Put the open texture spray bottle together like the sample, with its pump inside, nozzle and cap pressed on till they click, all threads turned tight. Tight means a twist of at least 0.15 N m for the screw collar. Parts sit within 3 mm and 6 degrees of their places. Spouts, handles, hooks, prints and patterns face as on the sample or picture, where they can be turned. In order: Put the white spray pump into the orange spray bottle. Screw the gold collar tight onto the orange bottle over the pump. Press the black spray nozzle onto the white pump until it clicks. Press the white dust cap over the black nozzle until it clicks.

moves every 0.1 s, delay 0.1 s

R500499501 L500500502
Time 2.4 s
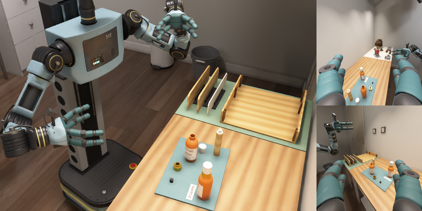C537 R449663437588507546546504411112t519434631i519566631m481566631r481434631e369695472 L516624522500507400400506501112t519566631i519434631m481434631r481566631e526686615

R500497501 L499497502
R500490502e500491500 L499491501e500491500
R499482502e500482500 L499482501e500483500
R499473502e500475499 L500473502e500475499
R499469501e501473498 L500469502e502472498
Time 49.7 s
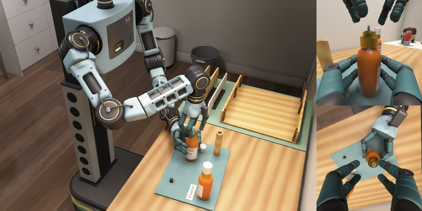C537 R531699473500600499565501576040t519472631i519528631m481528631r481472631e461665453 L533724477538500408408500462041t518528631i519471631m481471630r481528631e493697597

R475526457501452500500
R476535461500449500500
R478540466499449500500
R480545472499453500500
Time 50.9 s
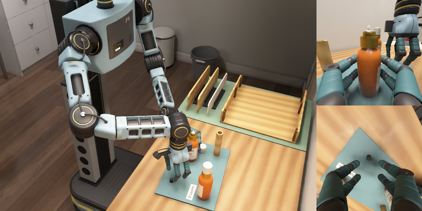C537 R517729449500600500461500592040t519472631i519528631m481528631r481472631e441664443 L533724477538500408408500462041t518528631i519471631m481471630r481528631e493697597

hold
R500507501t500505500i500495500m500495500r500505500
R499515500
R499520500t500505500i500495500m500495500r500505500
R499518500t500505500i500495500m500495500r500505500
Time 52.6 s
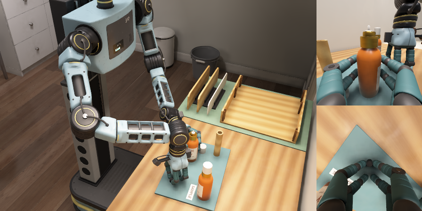C537 R517736449500600500461500592013t519486632i519515632m481509631r481491631e441666445 L533724477538500408408500462041t518528631i519471631m481471630r481528631e493697597

R500490501t500517492i500475488m500478487r500522487
R500480502500499500500t500531481i500457469m500461467r500539467
R501466505500493501500t500538470i500450449m500454446r500546445
R502456509501484501500r500545447
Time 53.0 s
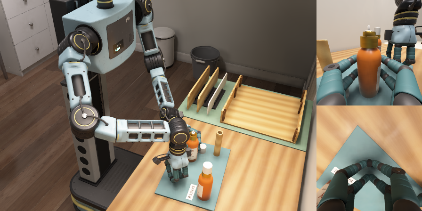C537 R517734449501600500461500592007t519489630i519512630m481505630r481495630e441665444 L533724477538500408408500462041t518528631i519471631m481471630r481528631e493697597

R506448517502474501500t500535473m500456448
R510446524502466502500
R514448532502461502500t499534474
R517451538502457503500 Lt501478493i499535486m499535486r499465485
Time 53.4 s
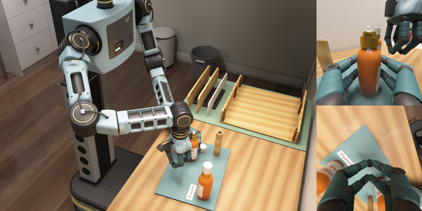C537 R519717454499600501438499578006t519491629i519513630m481504630r481496630e443661442 L533724477538500408408500462041t518528631i519471631m481471630r481528631e493697597

R520455543502456503500
R522460546502457503500e542484512
R524468548501460503500e543480515
R524477546501465503500e541475516
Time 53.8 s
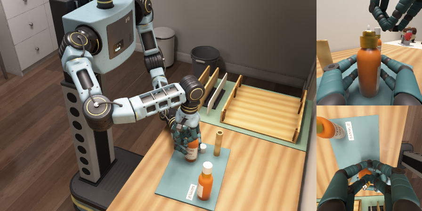C537 R525701468495600502407495536006t518491629i519513630m481504630r481496630e456656445 L533724477538500408408500462041t519528631i519471631m481471630r481528631e493697597

R519493536501474502500e531483515
R512506523500484501500t501534475i500450448
R505511512500492500500
R501508505
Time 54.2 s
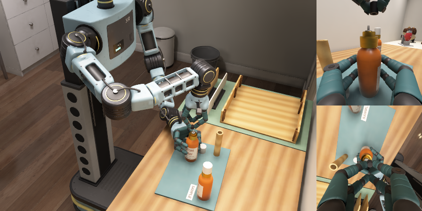C537 R532697481491600500400491501006t518491629i519513630m481504630r481496630e467650450 L533724477538500408408500462041t519528631i519471631m481471630r481528631e493697597

R499505502
hold
hold
hold
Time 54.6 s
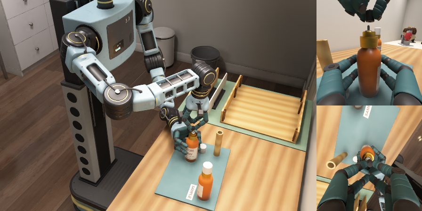C537 R533699482491600500400491498006t519491629i519512630m481504630r481496630e468651451 L533724477538500408408500462041t519528631i519471631m481471630r481528631e493697597

R501501500
R502503500
R501505501
R500505501
R499505501500500499500
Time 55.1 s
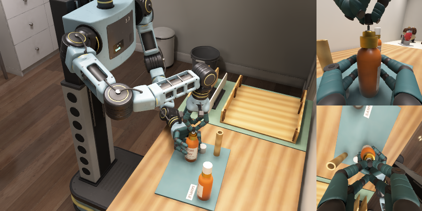C537 R533700482492600500400492498006t519491629i519512630m481504630r481496630e468651451 L533724477538500408408500462041t519528631i519471631m481471630r481528631e493697597

R500507501500502499500
R501508500500512500500
R503509500501524501500
R505509498501538501500
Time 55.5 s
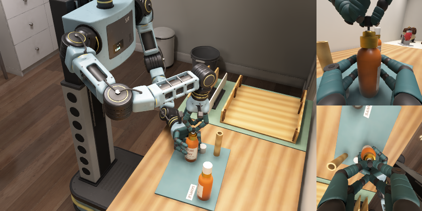C537 R534701482492600500400492503006t519491629i519513630m481504630r481496630e468651451 L532725477538500408408500462041t519528631i519471631m481471630r481528631e493697597

R506510497501548501500
R506509496501553500500
R506509495501555500500t500534474i500450450
R505509493501556500500
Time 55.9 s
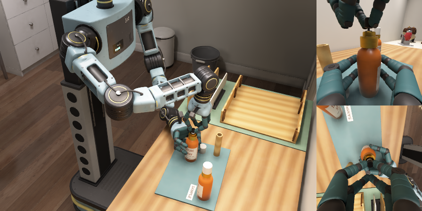C537 R536702481492600504415491552006t519491629i519513630m481504630r481496630e469653452 L532725477538500408408500462041t519528631i519471631m481471630r481528631e493697597

R503507492501557500500
R501507492500557499500
R500507492500557499500
R498507492500556499500
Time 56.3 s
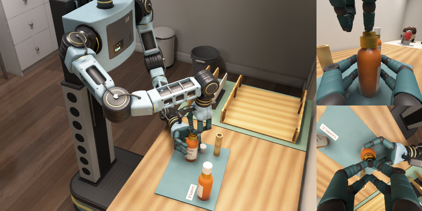C537 R537703479497600508467491594006t519492628i519513631m481504630r481496630e467655452 L532725477538500407407500462041t519528631i519471631m481471630r481528631e493697597

R497507492500555499500
R497507493500549499500
R497507495500540500500
R497507497500525500500
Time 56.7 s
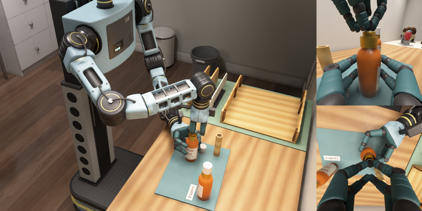C537 R537703476503600508532491594006t519492628i519513631m481504630r481496630e463657450 L532725477538500407407500462041t519528631i519471631m481471630r481528631e493697597

R498507499500513499500
R499505500501505498500
R499503500
R499502501502500498500
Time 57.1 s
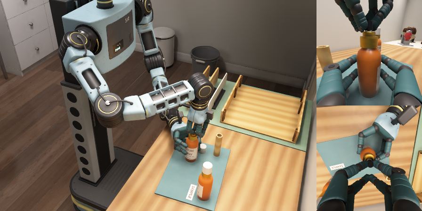C537 R537703475505600509552490585006t519492628i519513631m481504630r481496630e461658449 L533725477538500407407500462041t519528631i519471631m481471630r481528631e493697597

Ri500449448
R499503501
hold
hold
